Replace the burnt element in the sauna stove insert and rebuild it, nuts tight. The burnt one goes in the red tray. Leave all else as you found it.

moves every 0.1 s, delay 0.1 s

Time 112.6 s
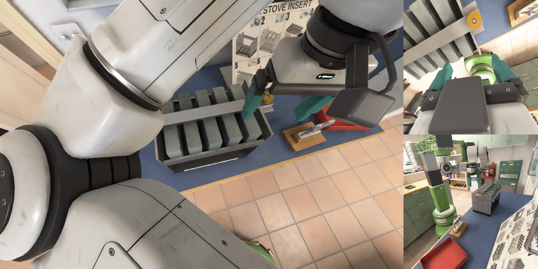C566 R535557287501600500600499498094e469534253

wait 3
Re499499498
Re499497497
R500501500e500497497
Re500497496
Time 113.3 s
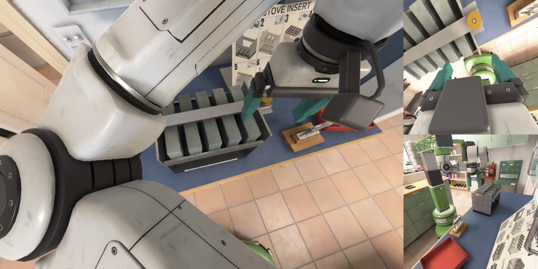C566 R535560287501600500600499498094e469536253

Re500496496
Re499495495
Re499494495
Re500494495
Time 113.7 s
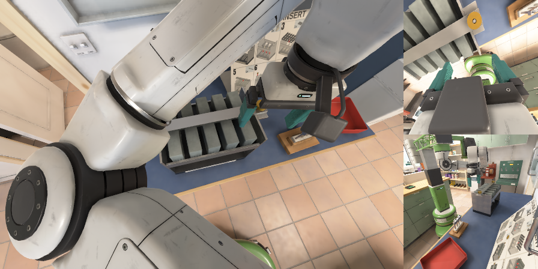C566 R535567287501600500600499498094e469541251

Re500495494
Re500493493
Re500492493
Re500492493
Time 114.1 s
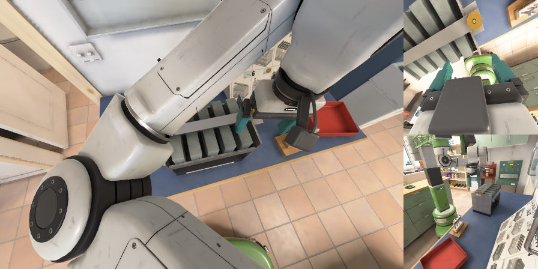C566 R535575287501600500600499498094e469546248

Re501493493
Re501492493
Re501491493
R500499500e501491493
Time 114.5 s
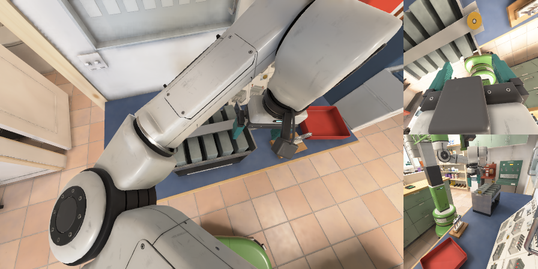C566 R536584287501600500600499498094e469552245

Re501492494
Re500494495
Re500495497
hold
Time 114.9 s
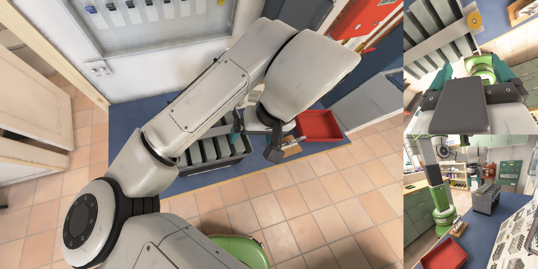C566 R535592287501600500600499498094e470556243

R500498500e500498498
hold
hold
hold
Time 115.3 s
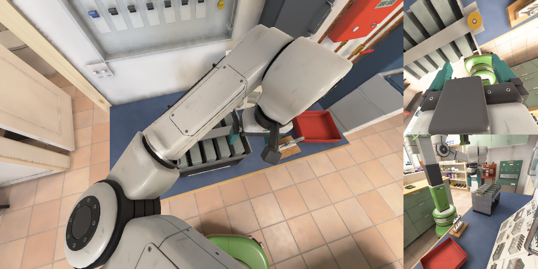C566 R535594287501600500600499498094e470557242

hold
R501499502500511500496e496482505
R502500505500523501490e492464510
R503500508500533501500e492454513
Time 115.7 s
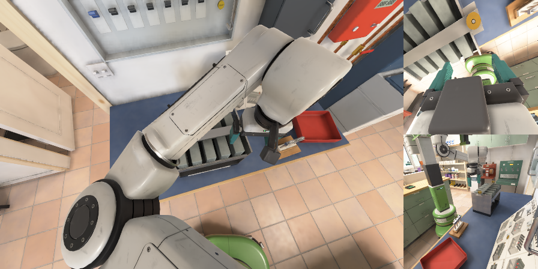C566 R536594287501600500600499491094e469555243

R503499510500540500483e497465512
R503499511500544500500e501482510
R504499512500546500493e503490510
R504499512500546500500e504491510
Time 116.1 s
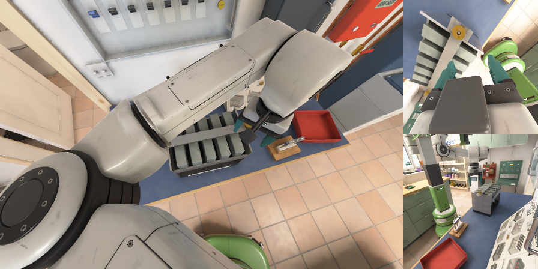C566 R537594291500600500579500439077e467541248

R504499511499546500493e503490510
R504500511499546500500
R504500512500546500494
R504499511500546500500e505501508
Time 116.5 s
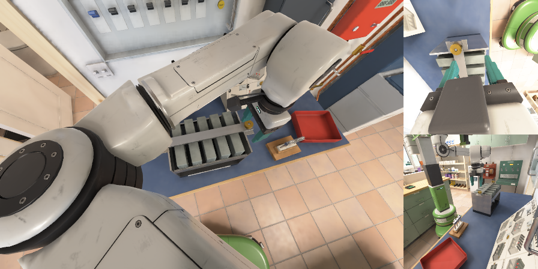C566 R539593296500600499523500403063e469536253

R504499511500546500493e504501507
R504499511500546500500e504495508
R503499511500546500494e506501508
R504500511500543500500
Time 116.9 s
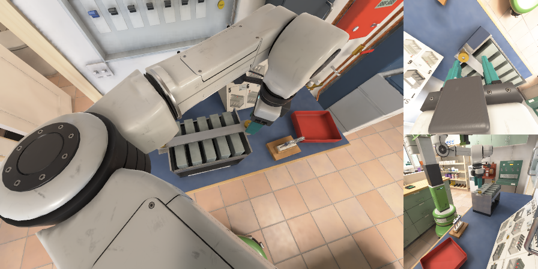C566 R540593301500600500455500410050e471535256

R504500510500539500500
R502500507500530500500
R501500504500520500500
R501500502500510500500
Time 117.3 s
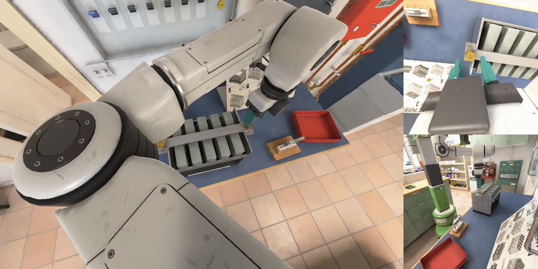C566 R541593306500600500414500448044e473536259

R501500501500503500497
R500500500500500500497
R500499500500499500497
hold
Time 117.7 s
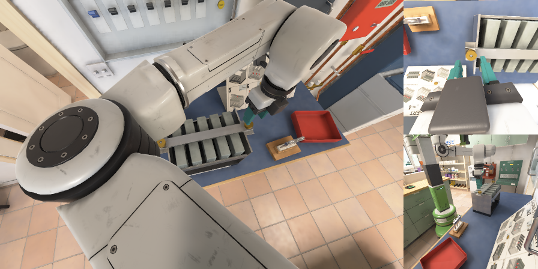C566 R542594306500600500410500457044e474536260

hold
hold
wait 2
R499511499
R499523498
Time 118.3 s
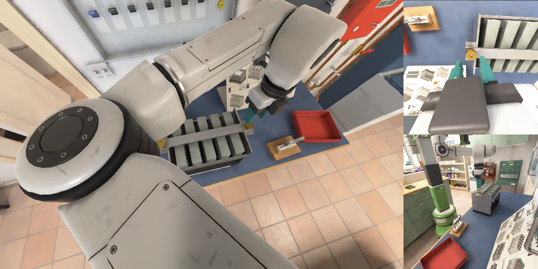C566 R542593306500600500410500456041e474536260

R499526499
R499523499
R500516500e499505498
R501509500
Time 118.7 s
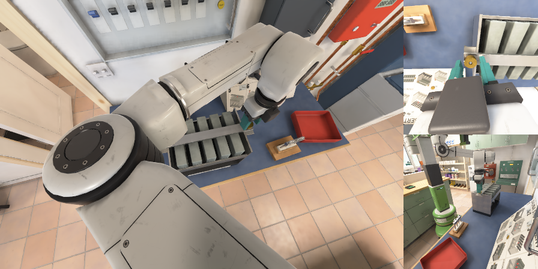C566 R541604306500600500410500456041e474542258

R500503500
hold
hold
R501500500500500499479
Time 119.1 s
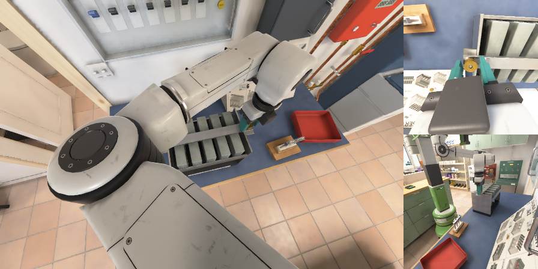C566 R541606306500600500410500456041e474542259

hold
hold
hold
hold
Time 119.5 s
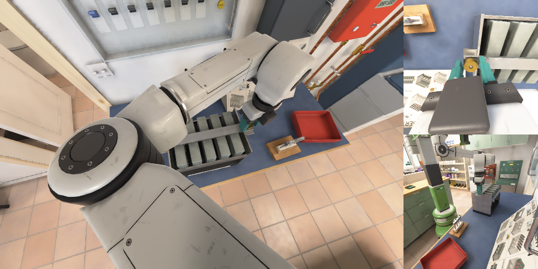C566 R541606306501600500410500456036e474542258

hold
hold
hold
R500499499500485501500
R499499499500468501500
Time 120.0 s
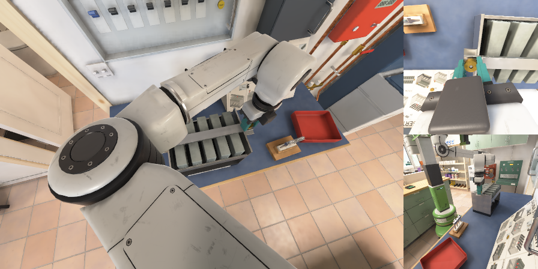C566 R541606306501600500410501456028e474542258

R499500500500454500500
R499500500500445500500
R499500500500442500500e501513496
R499500500501441500500
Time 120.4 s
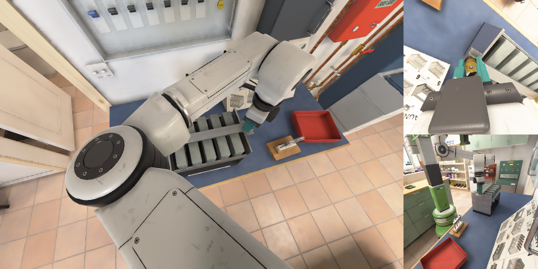C566 R541606306500600500454500411027e475547257

R499500500501441500500
R499500499501441500500e503516495
R499500499500441500500
R499500499500441500500
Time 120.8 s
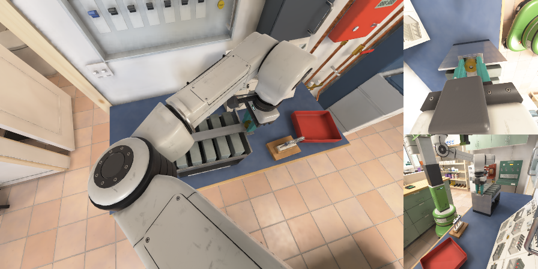C566 R541606306500600500538500408027e476554256

R499500499500441500500
R499500498500441500500e506517495
R499500498500441500500
R499500498500441500500
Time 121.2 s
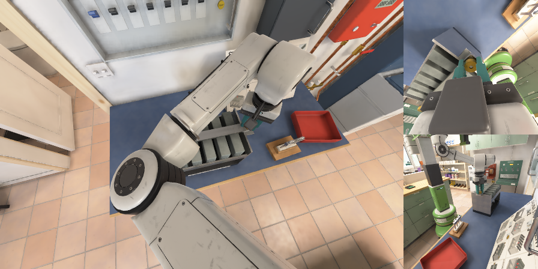C566 R541606306500600500595499470027e479562254

R499499498500441500500
R500499498500441500500e510520496
R500499498500441500500
R500499498500442500500
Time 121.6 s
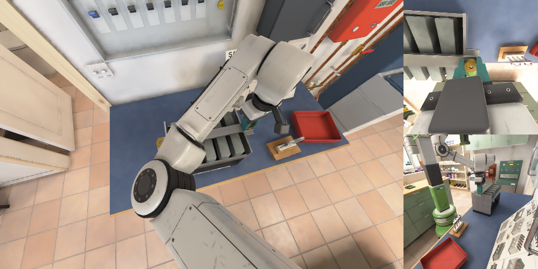C566 R541606306500600500584500554027e483571252

R500499498500442500500e512517496
R500499499500443500500e504506499
R500499499500451500500e496494501
R500499499500461500510e490486503
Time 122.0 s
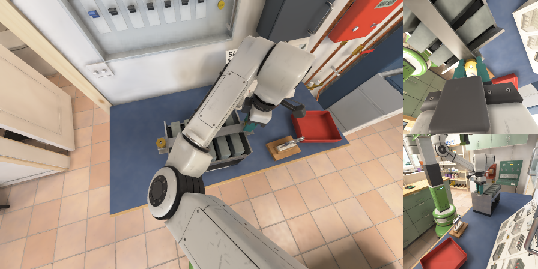C566 R541606306500600500513500599027e487577251

R500499499500473501500e490483504
R500500499500484501500e492486504
R500500499500493500500
R500499500500498500500
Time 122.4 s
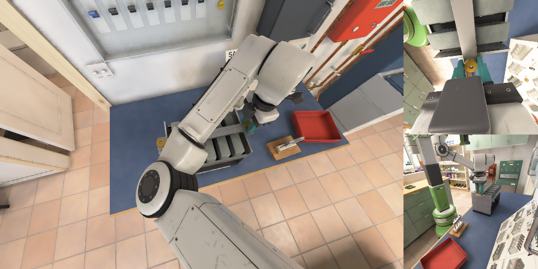C566 R541606306500600500471500596035e483571252

hold
hold
hold
hold
R500500500500516500500e487473505
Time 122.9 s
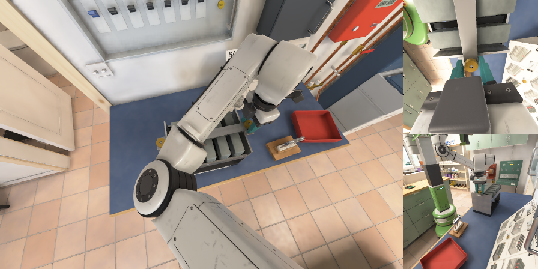C566 R541606306500600500469500595037e483571253

R500500500500533500500e477447511
R499499499499546500500e480449510
R500500499499555499500e490466507
R500500500499559499500
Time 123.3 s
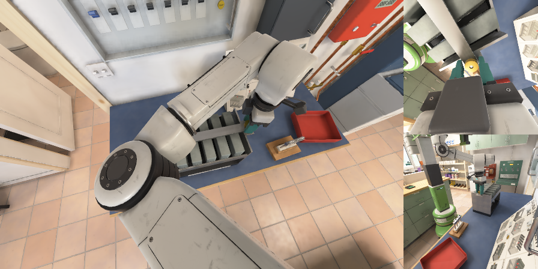C566 R541606306499600500521501598037e477555256

R500499500499559500500
R500499500500559500500e497485503
R500500499500559499500
R500500499499559500500e498486503
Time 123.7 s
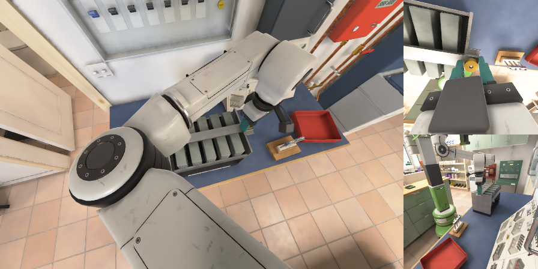C566 R541606306500600500589500546037e475547257

R500499500499559500500
R501499500499558500500
R500500500500557500500
R500500500500558500500
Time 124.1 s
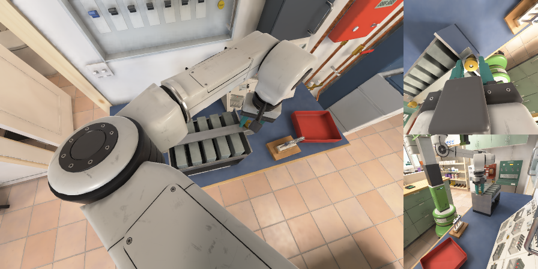C566 R541606306500600500592500462037e474542259

R500499500499559500500
R500499500499559500500
R500500500499559500500e499489502
R500500499500558500500
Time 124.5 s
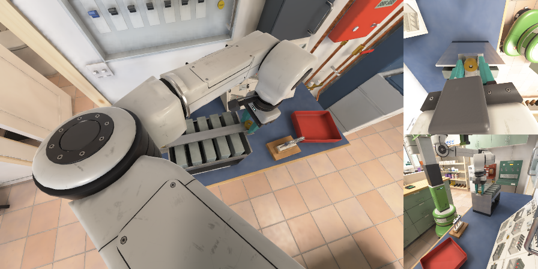C566 R541606306500600499530500405037e474539259

R500499500500557499500e499503498
R500500500499557499500
R500500500499558500500
R500499500500558500500
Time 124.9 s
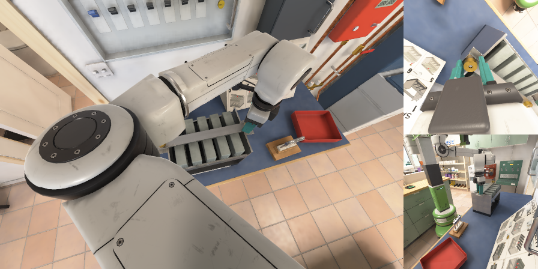C566 R541606306500600499447499415037e474538259

R500500500500557500500e499504498
R500500499500557500500
R501500499499558500500
R500499500500552500500
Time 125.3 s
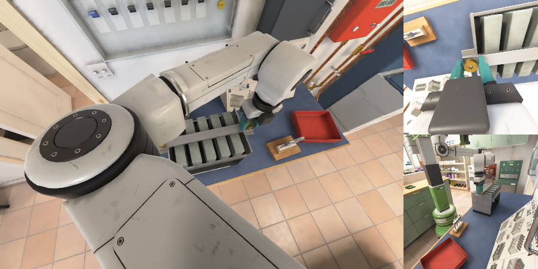C566 R541606306500600500401500485037e474537260

R500499500500542499484e500501499
R500499500500530500500
R500500500500519500500
R500500500500510500500
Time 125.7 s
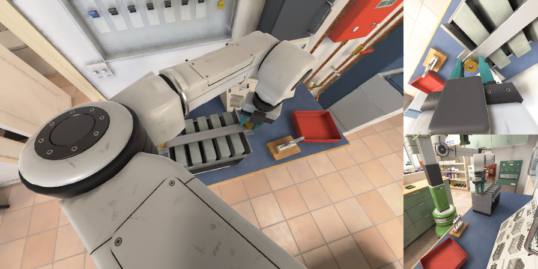C566 R541606306500600500408500540037e474536260

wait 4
R500500500500500500492
hold
hold
R500500500500484500500
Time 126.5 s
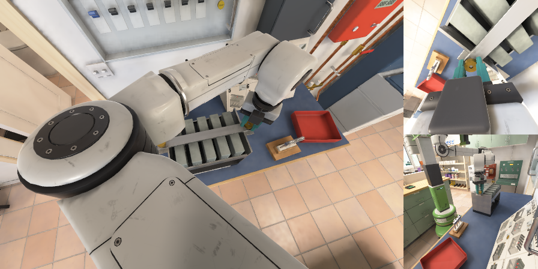C566 R541606306500600500411500545027e474536260

R500500500500467500500
R500500500500454500500
R500500500500445500500
R500500500500441500500
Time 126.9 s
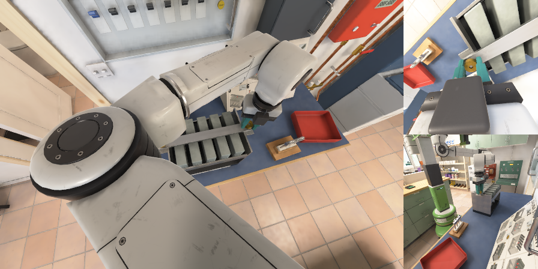C566 R541606306500600500400500505027e474539259

R499500500501441500500e500512496
R499500500501441500500
R499500500501441500500
R499500500500441500500e502513497
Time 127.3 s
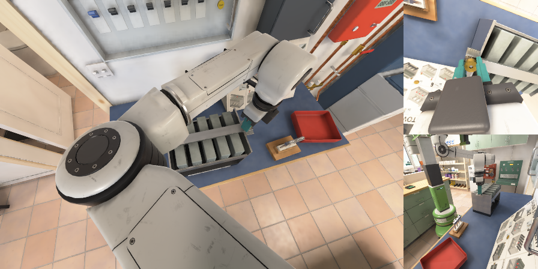C566 R541606306500600500433500426027e474545258

R499500500500441500500
R499500499501441501500
R499500499501441501500
R499500499501441501500e504514497
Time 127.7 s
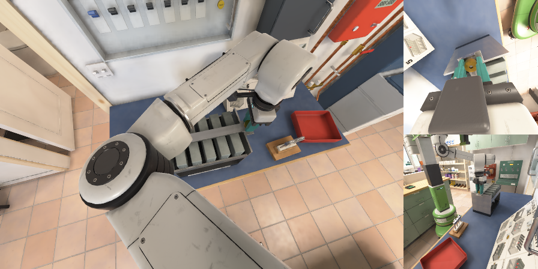C566 R541606306500600500514500401027e476551256

R499500499501441501500
R499500499501441501500
R499500499501441500500
R499500499501441500500e507519495
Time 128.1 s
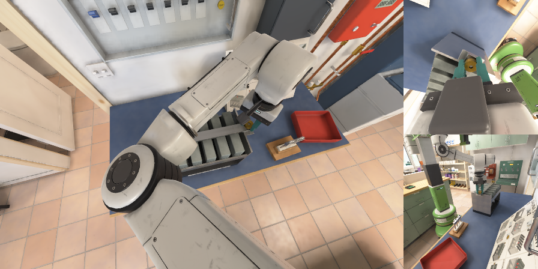C566 R541606306500600500585500448027e478559255

R499500499501441500500
R499500499501441500500
R499500499501441500500e511520496
R500500499500441500500
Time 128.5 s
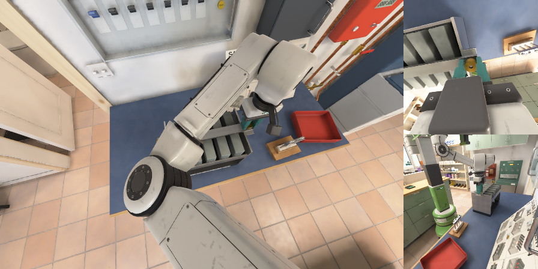C566 R541606306500600500595500532027e482568253

R500500499501441500500
R500500499501441500500e512518496
R500500499501442500500e505507498
R500500499500450500500e496495500
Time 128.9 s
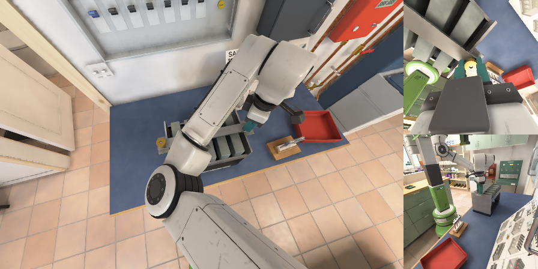C566 R541606306500600500535500594027e487576252

R500500499500461500510e490486502
R500500499500474500500e489484503
R500500499500485500500e491487502
R500500499500493500500
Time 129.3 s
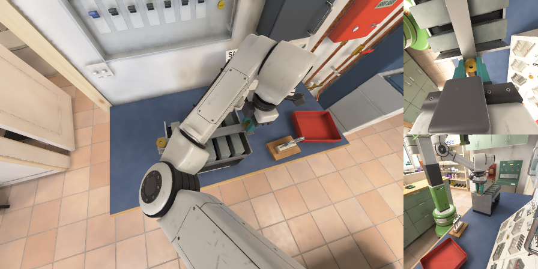C566 R541606306500600499476501597027e484572252

hold
hold
hold
hold
R500499500500516500500e486473505
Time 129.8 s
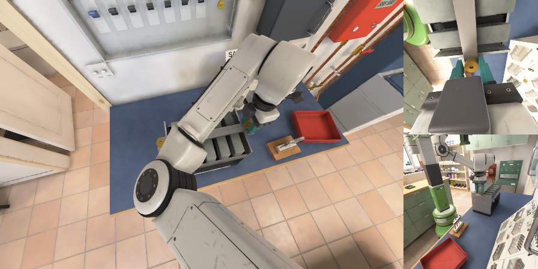C566 R541606306500600499470501595037e483571253

R500499500500533500500e476447511
R499499500500546500500e480449510
R500500500499555499500
R500500500499559499500e495479504
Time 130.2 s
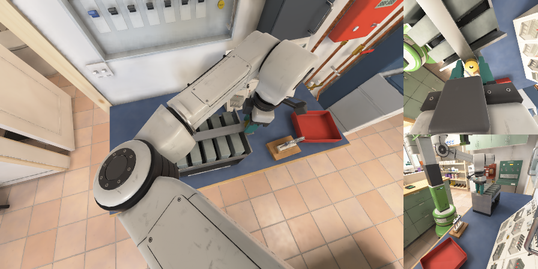C566 R541605306499600500522500597037e477555256

R500500500499559499500
R500499499500559500500
R501499499500559500500e498483504
R500500500500558500500
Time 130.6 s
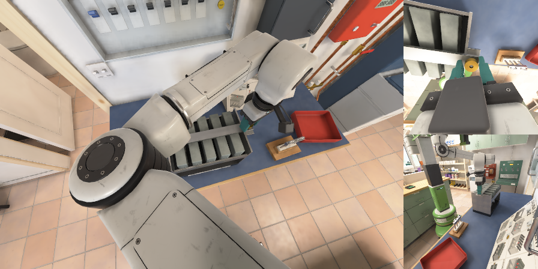C566 R541606306500600500589500545037e475548257

R500500501500557500500
R500500500499558500500
R500499500499559501500
R500499500500559500500
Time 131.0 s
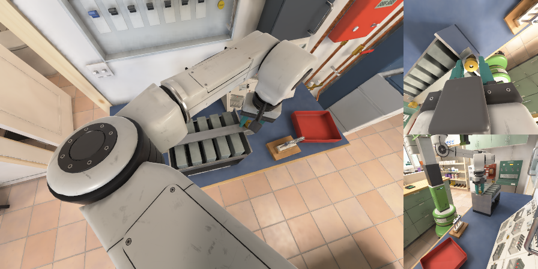C566 R541606306500600500592500461037e474542258

R500499499500559500500
R500500499499559500500
R501500500499559500500e501488504
R500500500500558500500
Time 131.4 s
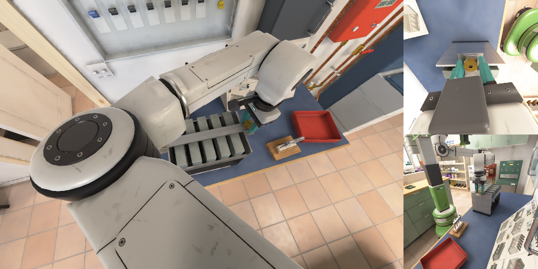C566 R541606306500600500528500404037e474539259

R500499500500557500500e499505498
R500500500500557500500
R500500500500558500500
R500499500500558500500e500498500
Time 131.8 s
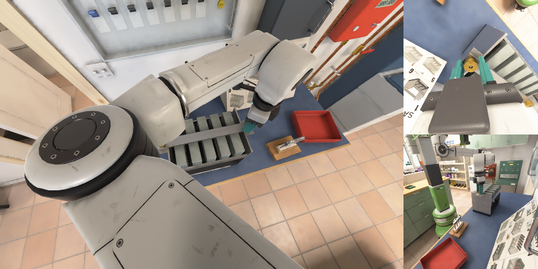C566 R541606306500600500446500416037e474538259

R501499500500557500500e501506499
R500500500500558500500
R500500499500558500500
R499499500500552501500
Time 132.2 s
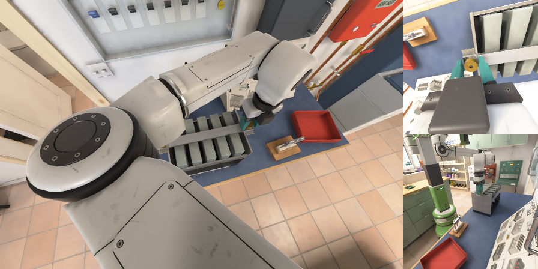C566 R541606306500600500401501487037e474538259

R500499500500542501484e500498501
R500500500499530500500
R500500500499519500500
R500499500499510500500
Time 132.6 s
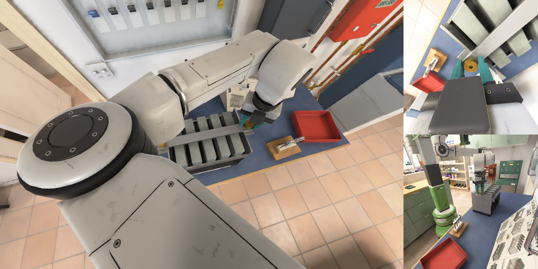C566 R541605306500600500409500542031e474536260

hold
R500500499500500500500
hold
R500500499500500500492
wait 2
R500499500500484500500
